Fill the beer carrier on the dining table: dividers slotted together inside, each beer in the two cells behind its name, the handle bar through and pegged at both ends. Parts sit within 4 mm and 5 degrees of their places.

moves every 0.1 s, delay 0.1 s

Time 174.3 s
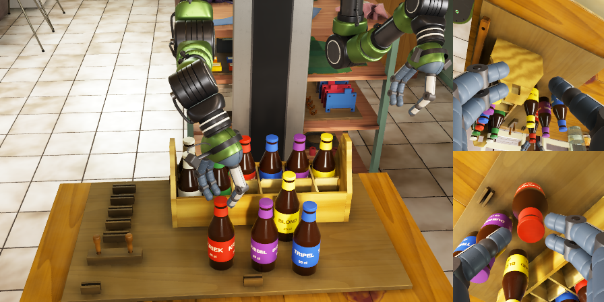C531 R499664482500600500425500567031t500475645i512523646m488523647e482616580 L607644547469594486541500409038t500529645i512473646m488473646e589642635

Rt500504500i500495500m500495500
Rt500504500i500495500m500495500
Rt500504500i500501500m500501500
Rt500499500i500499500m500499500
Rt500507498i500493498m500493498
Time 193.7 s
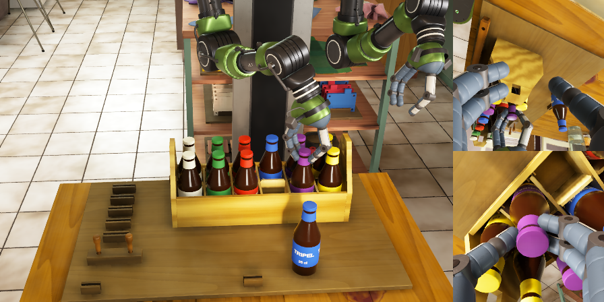C531 R548666527498600502420497559017t500484644i512517646m488518646e497634610 L607643547469594486541500409038t500529645i512473646m488473646e589642635

hold
R499505501t500514495i500487495m500487495
R499504501t500505499i500495499m500495499
Rt500499500i500501500m500501500
R498503502t500498500i500502500m500502500
R498496502t500497500i500503500m500503500
R498487501t500496500i500504500m500504500
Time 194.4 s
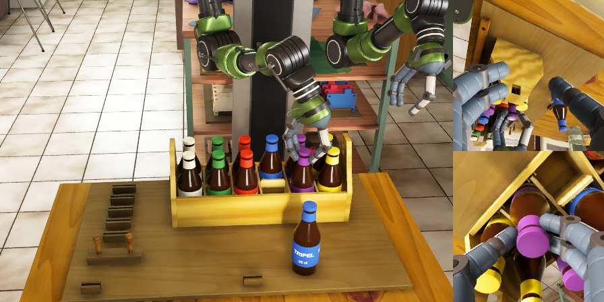C531 R548666527498600502420497559020t500483644i512519646m488520646e497634610 L607644547469594486541500409038t500529645i512473646m488473646e590642635

R499474500t500490500i500508500m500508500
R499466498m500506500
R499468489t500494501
R498478479
R497491464500500499500
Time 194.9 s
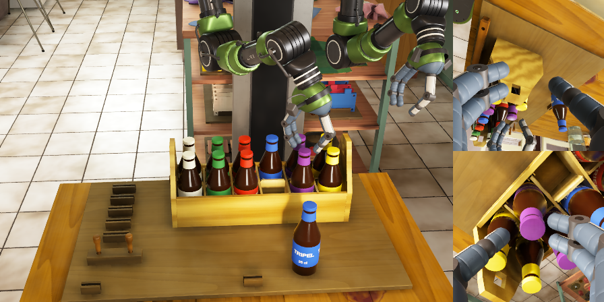C531 R547657525497600502419497559038t500472645i512527646m488528646e498632607 L607644547469594486541500409038t500529645i512473646m488473646e590642635

R495501453
R495506446499500499500
R495507443
R495507443498500499500
R495507443
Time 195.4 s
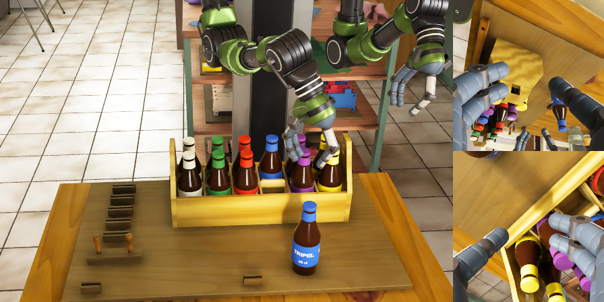C531 R546656505498600502419497559039t500472645i512528646m488528646e501623592 L607644547469594486541500409038t500529645i512473646m488473646e590642635

R495507445
R496507449498500499500
R496505461
R497503473
R498501486
